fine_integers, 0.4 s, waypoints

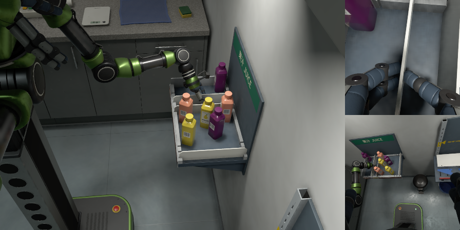R 216 -250 1704, 63 20 -75, 11 -98 -17, 126, tips 0 -75 146, 12 74 147, -12 74 147. L 641 303 969, 43 10 -90, 4 -99 -10, 1, tips 0 9 144, 12 -9 146, -12 -9 146. Base. Camera 400 -858 2090, 6 68 -73, 100 -9 0
21650,-25025,170359,-27620,-713,-10067,12610,0,-7484,14559,1152,7362,14674,-1151,7362,14674,64078,30336,96912,-29622,-194,-6790,60,0,891,14448,1152,-879,14637,-1151,-878,14630,0,0,0

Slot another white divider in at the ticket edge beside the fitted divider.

21869,-24927,170381,-27628,-724,-10065,12610,0,-7483,14560,1151,7361,14675,-1152,7361,14675,64179,30399,96535,-29642,-199,-6748,1447,0,1767,14488,1151,-1523,14626,-1152,-1522,14617,0,-3,1
